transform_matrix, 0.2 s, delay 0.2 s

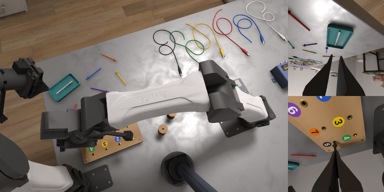R 181 229 52, 11 47 -88, -97 23 0, 4. L 382 309 84, 25 -59 -77, 92 39 0, 15. Camera 29 104 667, 34 -14 -93, -36 -93 1
right matrix: -0.200 -0.973 0.114 0.181 -0.852 0.230 0.470 0.229 -0.483 -0.003 -0.875 0.052; gripper: 0.004
left matrix: -0.298 0.922 0.248 0.382 0.711 0.388 -0.586 0.309 -0.637 0.002 -0.771 0.084; gripper: 0.015

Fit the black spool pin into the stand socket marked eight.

right matrix: -0.200 -0.973 0.114 0.181 -0.852 0.230 0.471 0.230 -0.485 -0.003 -0.875 0.050; gripper: 0.000
left matrix: -0.298 0.922 0.248 0.382 0.711 0.388 -0.587 0.309 -0.637 0.002 -0.771 0.084
